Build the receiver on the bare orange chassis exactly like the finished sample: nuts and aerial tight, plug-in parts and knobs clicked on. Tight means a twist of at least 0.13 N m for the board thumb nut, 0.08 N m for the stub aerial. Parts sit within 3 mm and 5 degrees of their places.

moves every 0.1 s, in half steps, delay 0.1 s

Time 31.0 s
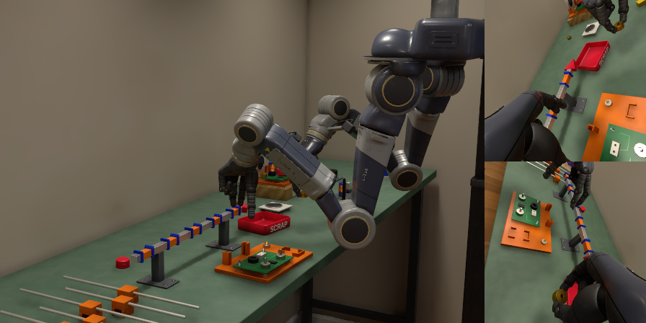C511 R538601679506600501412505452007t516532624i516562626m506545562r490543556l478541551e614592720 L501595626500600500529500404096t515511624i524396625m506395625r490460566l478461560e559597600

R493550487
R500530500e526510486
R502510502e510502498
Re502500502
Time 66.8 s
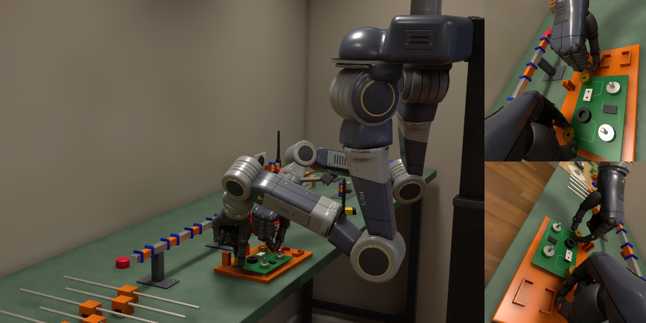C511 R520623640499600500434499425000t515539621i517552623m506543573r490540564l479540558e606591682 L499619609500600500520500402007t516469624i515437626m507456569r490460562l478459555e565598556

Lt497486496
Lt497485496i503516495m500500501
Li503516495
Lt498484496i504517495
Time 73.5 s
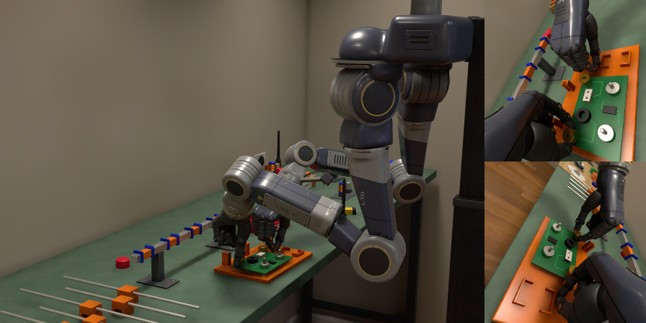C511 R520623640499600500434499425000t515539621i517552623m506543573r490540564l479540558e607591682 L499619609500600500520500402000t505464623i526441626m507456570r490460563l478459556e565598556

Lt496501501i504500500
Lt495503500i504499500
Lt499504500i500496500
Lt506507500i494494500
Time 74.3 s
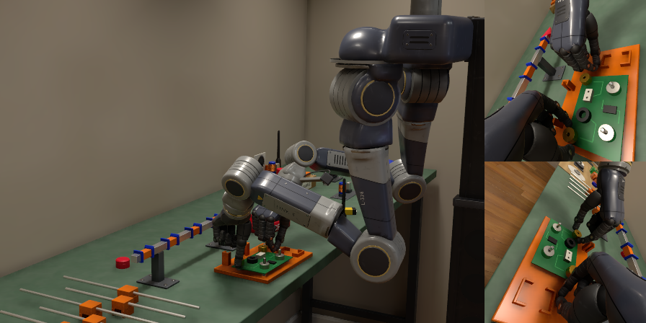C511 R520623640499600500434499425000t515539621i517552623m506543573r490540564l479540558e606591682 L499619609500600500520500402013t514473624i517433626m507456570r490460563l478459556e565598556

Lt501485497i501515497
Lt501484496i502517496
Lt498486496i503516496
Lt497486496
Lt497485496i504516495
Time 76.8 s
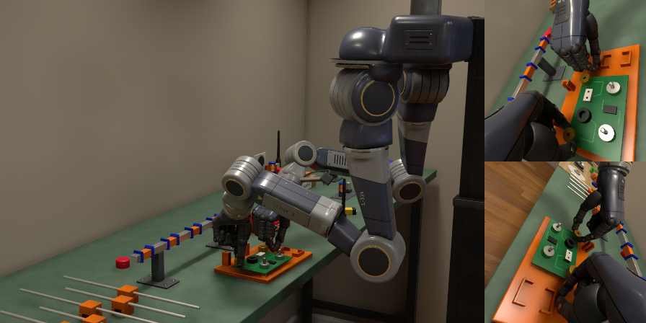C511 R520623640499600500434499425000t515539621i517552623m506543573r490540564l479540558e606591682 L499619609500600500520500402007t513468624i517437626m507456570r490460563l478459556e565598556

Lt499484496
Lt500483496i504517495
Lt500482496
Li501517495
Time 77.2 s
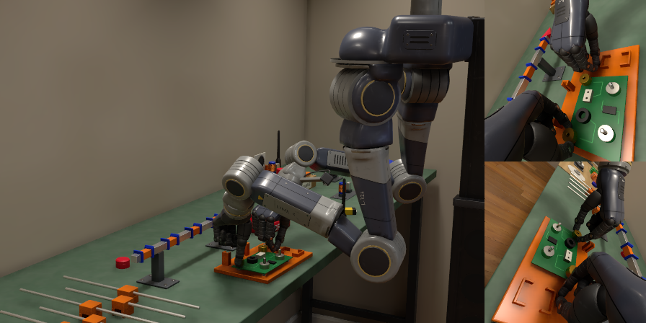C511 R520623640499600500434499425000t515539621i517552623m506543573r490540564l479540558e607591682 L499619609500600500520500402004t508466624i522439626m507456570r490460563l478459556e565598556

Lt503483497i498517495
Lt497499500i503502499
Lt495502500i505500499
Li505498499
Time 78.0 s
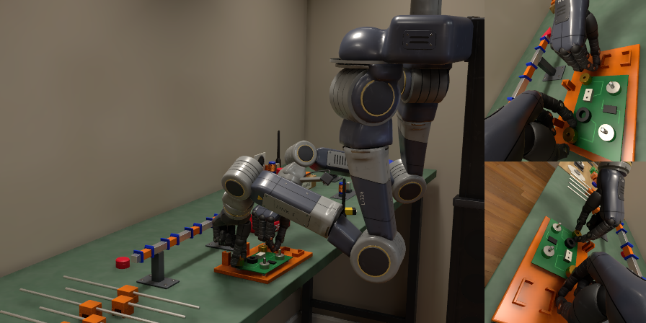C511 R520623640499600500434499425000t515539621i517552623m506543573r490540564l479540558e606591682 L499619609500600500520500402008t505469624i525436626m507456570r490460563l478459556e565598556

Lt509499499i492502499
Lt504490498i498510498
Lt502484497i502517497
Lt498485496i503517496
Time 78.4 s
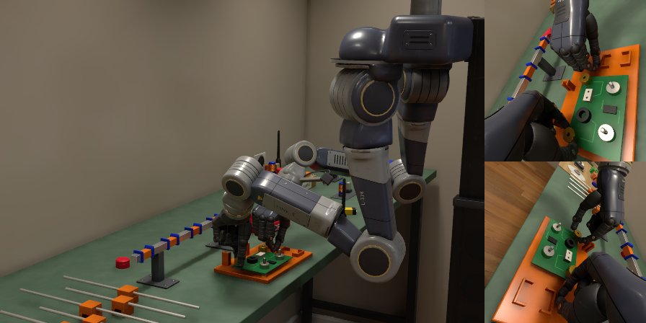C511 R520623640499600500434499425000t515539621i517552623m506543573r490540564l479540558e606591682 L499619609500600500520500402008t516469623i515436625m507456570r490460563l478459556e565598556

hold
Lt497486496
Lt498485496i503516495
Lt499484496i504516495
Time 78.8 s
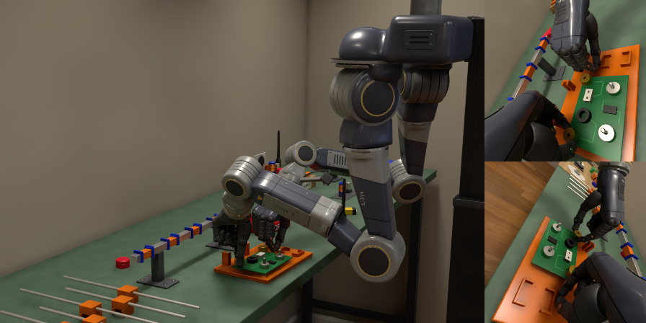C511 R520623640499600500434499425000t515539621i517552623m506543573r490540564l479540558e606591682 L499619609500600500520500402007t513468624i516437626m507456570r490460563l478459556e565598556

Lt499483496i504517495
Lt500483496
Lt502483497i501517495
Lt503483497
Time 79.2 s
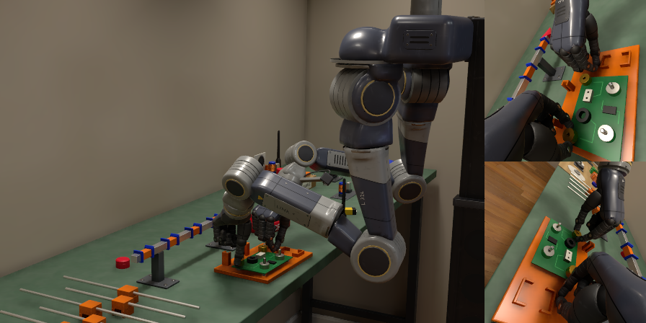C511 R520623640499600500434499425000t515539621i517552623m506543573r490540564l479540558e607591682 L499619609500600500520500402003t506466624i523440626m507456570r490460563l478459556e565598556

Lt497498500i503503499
Lt496501500i503500499
Lt495503500i504498500
Lt498504500i501497500
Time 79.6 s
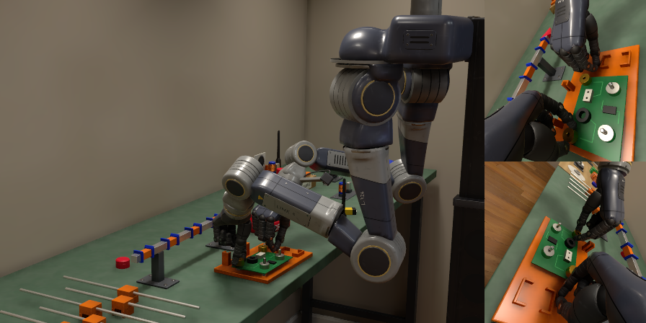C511 R520623640499600500434499425000t515539621i517552623m506543573r490540564l479540558e607591682 L499619609500600500520500402001t502464624i528441626m507456570r490460563l478459556e565598556

Lt505507500i496494500
Lt512507500i489493500
Lt515506500i486494500
Lt511502500i490499500
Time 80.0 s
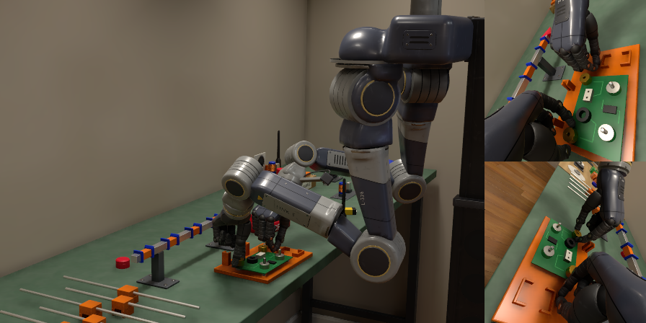C511 R520623640499600500434499425000t515539621i517552623m506543573r490540564l479540558e607591682 L499619609500600500520500402011t508471624i522434626m507456570r490460563l478459556e565598556

Lt506494499i496507499
Lt502486497i501515497
Lt501483496i502517496
Lt497486496
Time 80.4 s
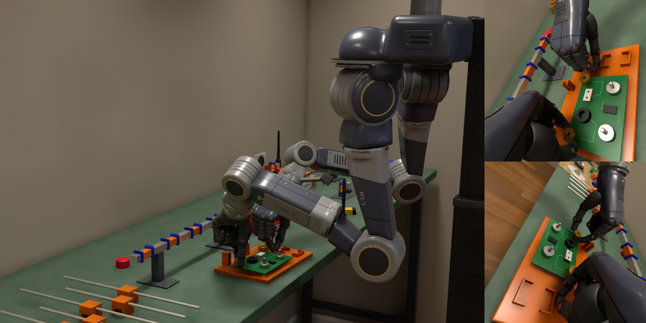C511 R520623640499600500434499425000t515539621i517552623m506543573r490540564l479540558e607591682 L499619609500600500520500402007t516469624i515437626m507456570r490460563l478459556e565598556

Lt497486496i503516495
Lt497485496i504516495
Lt498484496
Li504517495
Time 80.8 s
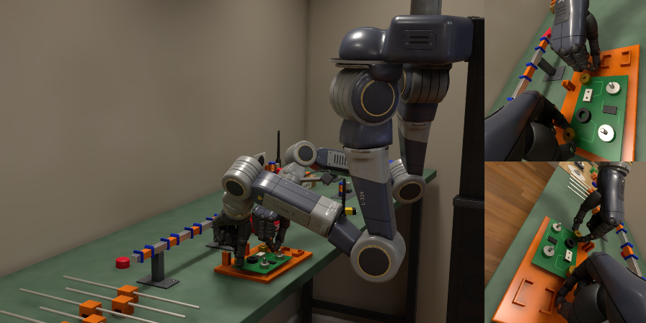C511 R520623640499600500434499425000t515539621i517552623m506543573r490540564l479540558e606591682 L499619609500600500520500402006t512468624i517437626m507456570r490460563l478459556e565598556

Lt499483496i503517495
Lt501482496i503517495
Li501517495
Lt504483497
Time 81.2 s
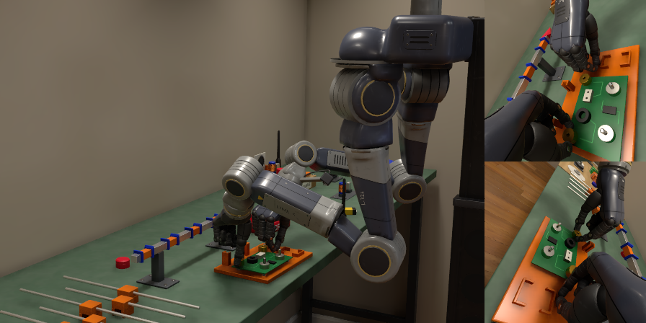C511 R520623640499600500434499425000t515539621i517552623m506543573r490540564l479540558e607591682 L499619609500600500520500402001t506465624i524440626m507456570r490460563l478459556e565598556

Lt496500500i502501499
Lt495503500i504498499
Lt496504500
Lt501506500i498495500
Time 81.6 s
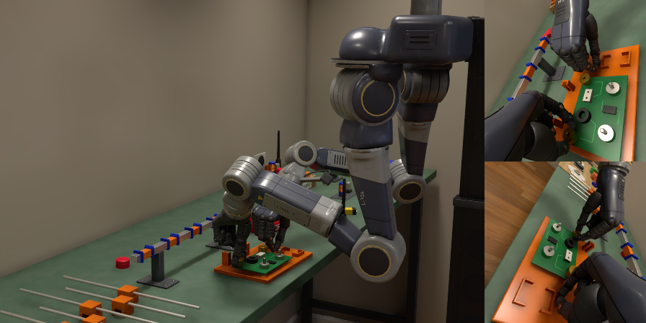C511 R520623640499600500434499425000t515539621i517552623m506543573r490540564l479540558e607591682 L499619609500600500520500402001t501464624i529441625m507456570r490460563l478459556e565598556

Lt509508500i491493500
Lt514507500i486493500
Lt514504500i489497500
Lt508497499i494504499
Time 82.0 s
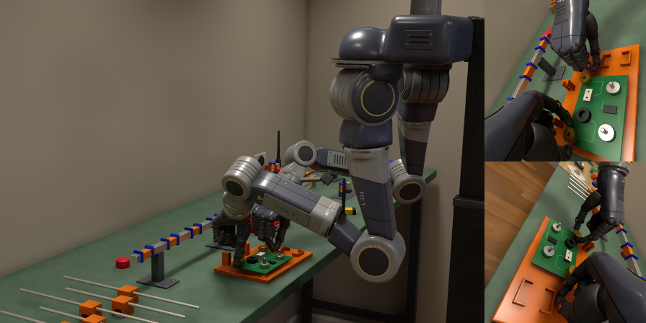C511 R520623640499600500434499425000t515539621i517552623m506543573r490540564l479540558e606591682 L499619609500600500520500402012t511472624i519433625m507456570r490460563l478459556e565598556

Lt504489498i500512498
Lt501483496i501517496
Lt497485496i502516496
hold
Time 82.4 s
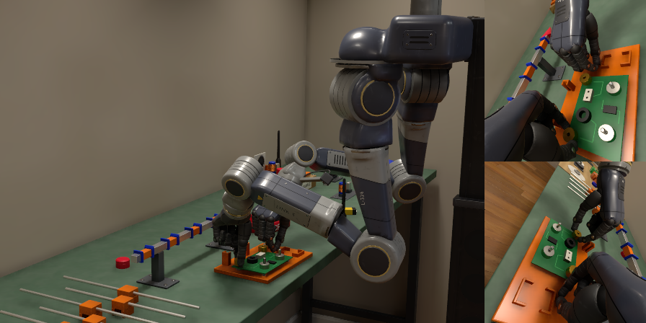C511 R520623640499600500434499425000t515539621i517552623m506543573r490540564l479540558e607591682 L499619609500600500520500402007t516469624i515437625m507456570r490460563l478459556e565598556

Li503516495
Lt498485496i504516495
Lt498484496i504516495
Lt498483496i504516495
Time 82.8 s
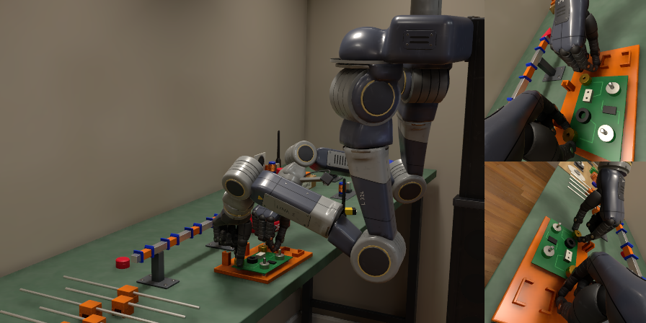C511 R520623640499600500434499425000t515539621i517552623m506543573r490540564l479540558e607591682 L499619609500600500520500402006t512468624i517438626m507456570r490460563l478459556e565598556

Lt500482496i503517495
Li502517495
Lt502483497i500517495
Lt496498500i503503500
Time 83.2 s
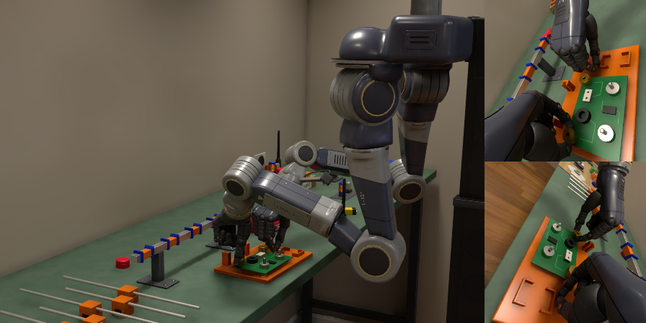C511 R520623640499600500434499425000t515539621i517552623m506543573r490540564l479540558e607591682 L499619609500600500520500402001t506465624i525440626m507456570r490460563l478459556e565598556

Lt495501500i504500499
Lt495502500i504498500
Lt499504500i501496499
Lt506507500i495494500
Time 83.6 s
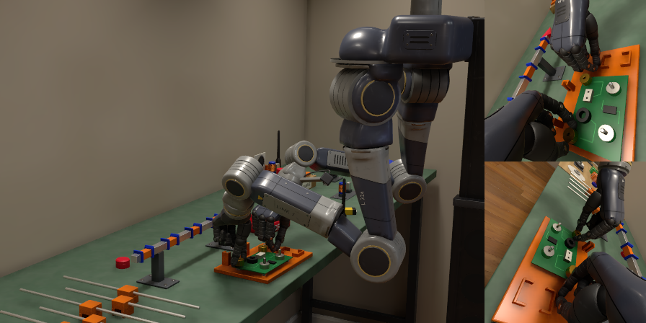C511 R520623640499600500434499425000t515539621i517552623m506543573r490540564l479540558e607591682 L499619609500600500520500402002t500465624i529440626m507456570r490460563l478459556e565598556

Lt513508500i488493500
Lt515506500i487495500
Lt510501500i491500500
Lt505492498i497509498
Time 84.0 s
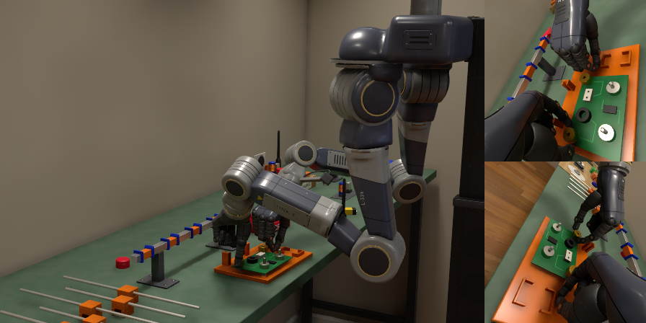C511 R520623640499600500434499425000t515539621i517552623m506543573r490540564l479540558e606591682 L499619609500600500520500402013t514473624i517433626m507456570r490460563l478459556e565598556

Lt502485497i501516497
Lt501483496i502517496
Lt498486496
Lt497486496i503516495
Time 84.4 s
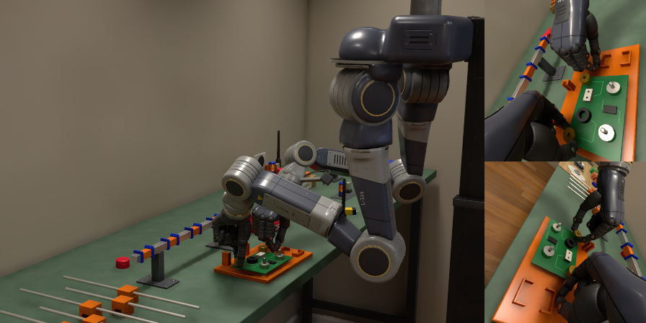C511 R520623640499600500434499425000t515539621i517552623m506543573r490540564l479540558e607591682 L499619609500600500520500402007t516468624i515437626m507456570r490460563l478459556e565598556

Lt497485496i504516495
Lt498484496
Lt498483496i504517495
Lt499482496i503517495
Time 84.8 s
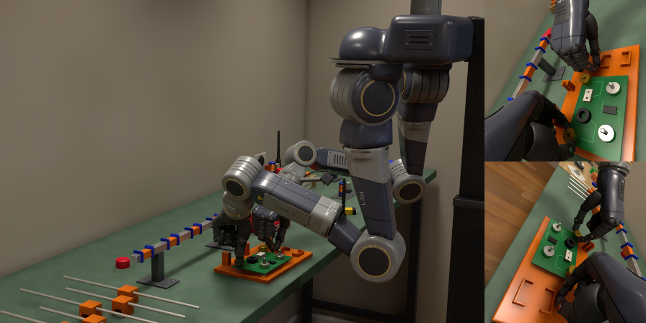C511 R520623640499600500434499425000t515539621i517552623m506543573r490540564l479540558e606591682 L499619609500600500520500402006t511468624i518438626m507456570r490460563l478459556e565598556

Li503517495
Lt503483496i501517494
hold
Lt496500500i503501499
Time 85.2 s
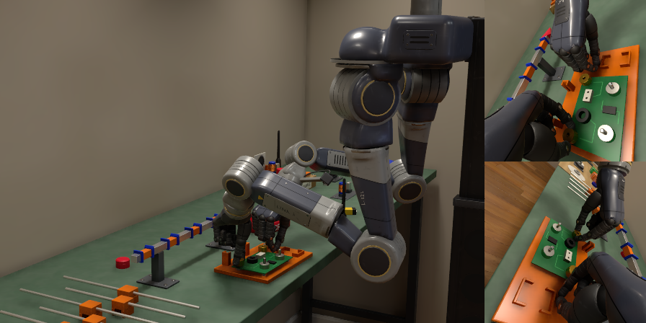C511 R520623640499600500434499425000t515539621i517552623m506543573r490540564l479540558e607591682 L499619609500600500520500402000t504463623i526441626m507456570r490460563l478459556e565598556

Lt495503501i504498500
Lt497504500i503497500
Lt503507500i497494500
Lt510508500i490493500
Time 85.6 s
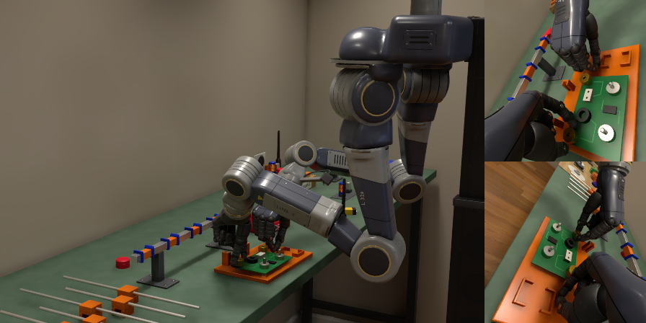C511 R520623640499600500434499425000t515539621i517552623m506543573r490540564l479540558e607591682 L499619609500600500520500402003t500466624i530440626m507456570r490460563l478459556e565598556

Lt515507500i486494500
Lt512503500i489498500
Lt507495499i495505499
Lt503487497i500513497
